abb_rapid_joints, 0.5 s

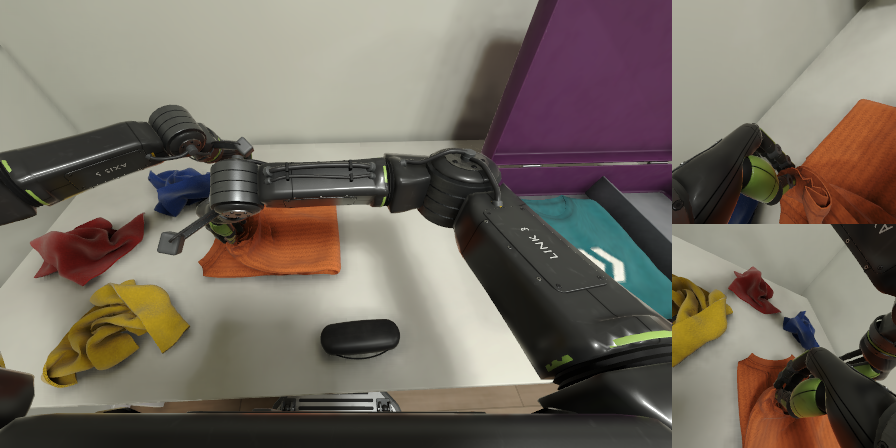R joints 83 -7 -88 90 55 -67 49, 396 222 128, 2 -1 -100, 61 79 0, 0, tips 15 45 123, 23 56 125, 4 54 126, -13 50 122, -28 52 109. L joints 88 52 -93 97 -115 56 -139, 572 225 127, 0 0 -100, -98 22 0, 0, tips 14 -31 124, 21 -47 124, 5 -46 125, -12 -47 122, -28 -49 109. Torso joints 357. Base. Head 0 52. Camera 98 3 558, 62 0 -79, 0 -100 0
T_ROB_R: MoveAbsJ [82.6,-6.6,-88.5,89.9,54.7,-67.0,48.6], vmax, fine, tool0;
T_ROB_R: g_MoveTo 0.0;
T_ROB_R: Set_thumb [15.5,44.7,122.9];
T_ROB_R: Set_index [23.3,55.9,124.6];
T_ROB_R: Set_middle [4.3,53.8,125.6];
T_ROB_R: Set_ring [-12.9,50.3,121.9];
T_ROB_R: Set_little [-27.9,51.6,109.2];
T_ROB_L: MoveAbsJ [88.0,51.5,-92.8,97.0,-114.9,55.9,-139.3], vmax, fine, tool0;
T_ROB_L: g_MoveTo 0.4;
T_ROB_L: Set_thumb [14.2,-31.1,123.9];
T_ROB_L: Set_index [21.3,-46.5,124.4];
T_ROB_L: Set_middle [5.4,-46.4,125.4];
T_ROB_L: Set_ring [-12.3,-46.9,121.8];
T_ROB_L: Set_little [-27.8,-48.9,109.3];
Set_torso [356.6];
Set_base [0.0,0.0,0.0];
Set_head [0.1,51.9];

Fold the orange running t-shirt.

T_ROB_R: MoveAbsJ [75.6,-16.0,-92.7,75.8,49.2,-61.1,46.6], vmax, fine, tool0;
T_ROB_R: Set_thumb [19.9,77.6,103.0];
T_ROB_R: Set_index [20.1,39.4,117.3];
T_ROB_R: Set_middle [4.8,41.8,119.6];
T_ROB_R: Set_ring [-12.9,50.2,121.9];
T_ROB_R: Set_little [-27.8,51.6,109.2];
T_ROB_L: MoveAbsJ [82.4,56.0,-96.1,93.2,-116.3,45.9,-143.4], vmax, fine, tool0;
T_ROB_L: g_MoveTo 0.0;
T_ROB_L: Set_thumb [19.4,-68.7,105.6];
T_ROB_L: Set_index [17.9,-26.9,113.7];
T_ROB_L: Set_middle [5.1,-35.5,119.6];
Set_torso [358.4];
Set_head [-0.1,52.0];
